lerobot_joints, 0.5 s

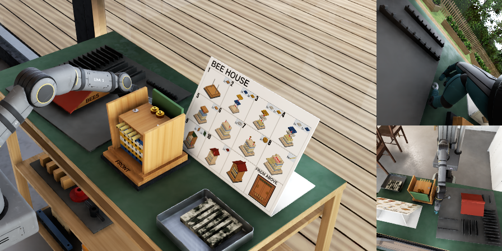R joints -9 55 0 64 -27 28 36, 678 76 4, -1 -5 -100, 99 -12 0, 16, tips 14 19 90, 14 60 92, 6 37 62. Torso joints 496. Base. Camera -181 -1167 1131, 51 61 -60, 78 -63 1
{"j1.pos": -9.4, "j2.pos": 55.4, "j3.pos": 0.1, "j4.pos": 64.5, "j5.pos": -26.9, "j6.pos": 27.6, "j7.pos": 36.0, "grip.pos": 20, "thumb_x.pos": 13.9, "thumb_y.pos": 19.2, "thumb_z.pos": 90.5, "index_x.pos": 14.3, "index_y.pos": 59.6, "index_z.pos": 92.0, "middle_x.pos": 5.5, "middle_y.pos": 36.6, "middle_z.pos": 62.4, "t1.pos": 496.4, "forward.pos": 0.0, "left.pos": 0.0, "turn_left.pos": 0.0}

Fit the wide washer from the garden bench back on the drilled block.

{"j1.pos": -9.6, "j2.pos": 56.1, "j3.pos": -0.4, "j4.pos": 64.7, "j5.pos": -27.1, "j6.pos": 26.6, "j7.pos": 36.6, "grip.pos": 11, "thumb_x.pos": 13.9, "thumb_y.pos": 24.2, "thumb_z.pos": 90.5, "index_x.pos": 14.3, "index_y.pos": 54.5, "index_z.pos": 91.6, "middle_x.pos": 5.5, "middle_y.pos": 36.6, "middle_z.pos": 62.0, "t1.pos": 496.3, "forward.pos": 0.0, "left.pos": -0.1, "turn_left.pos": 0.0}
